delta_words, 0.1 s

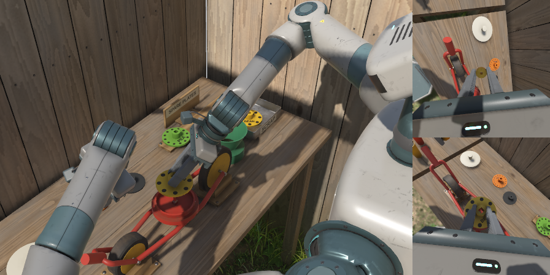R -90 883 873, -56 83 -4, -6 0 100, 29. L -252 814 743, -29 91 30, -66 -42 63, 31. Base. Camera 1087, 0 65 76, 100 0 0

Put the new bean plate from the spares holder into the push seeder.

R down 3 near 4 ccw 1 close 29 L right 1 close 31 B500500500
